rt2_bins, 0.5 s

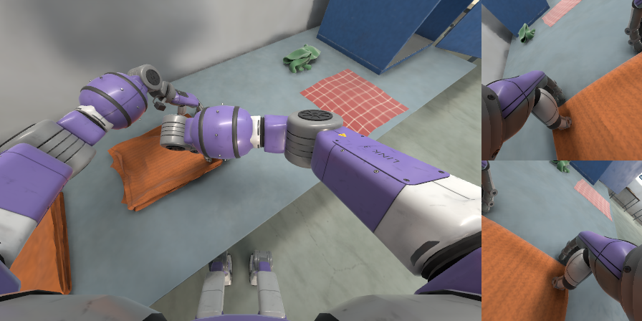R 426 85 818, -6 9 -99, 54 -84 -11, 41, tips 15 18 124, 21 75 125, 4 74 125, -12 74 122. L 597 197 818, -5 9 -99, -54 84 10, 42, tips 15 -18 124, 21 -75 125, 4 -74 125, -12 -74 122. Base. Head 0 62. Camera 139 0 1323, 47 0 -88, 0 -100 0

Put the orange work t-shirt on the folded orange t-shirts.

0 125 133 128 128 128 128 184 128 132 128 128 123 128 128 122 128 128 122 128 125 133 129 128 128 128 183 128 123 128 128 133 128 128 134 128 128 134 128 128 128 128 128 128
